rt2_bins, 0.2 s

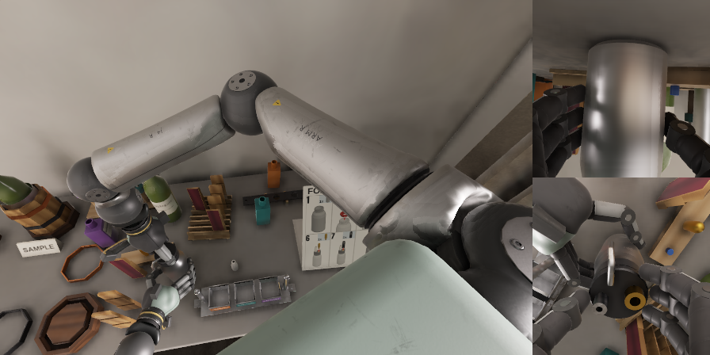R 473 80 179, 0 -1 -100, 95 31 0, 57, tips 0 -39 145, 23 25 146, 0 35 146, -23 27 147. L 466 79 66, 77 -50 -40, 54 84 0, 67, tips 0 45 145, 23 -39 146, 0 -40 146, -23 -38 146. Base. Head -30 50. Camera 121 -37 783, 55 -32 -77, -50 -87 0

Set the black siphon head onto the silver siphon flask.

0 128 128 138 128 128 134 122 128 122 128 128 135 128 128 133 128 128 135 128 128 128 128 128 128 128 150 128 128 128 128 128 128 128 128 128 128 128 128 128 128 128 128 128
